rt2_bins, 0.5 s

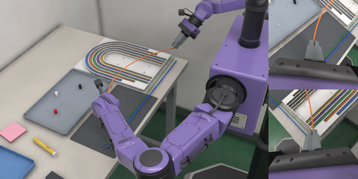R 400 -288 878, 46 55 -70, 76 -65 -1, 2. L 491 198 876, 38 -59 -71, -84 -55 1, 3. Base. Camera -55 992 1816, 35 -66 -67, -90 -44 -4

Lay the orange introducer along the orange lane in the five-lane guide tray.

0 160 122 127 125 130 58 247 179 63 126 132 131 189 245 128 128 128
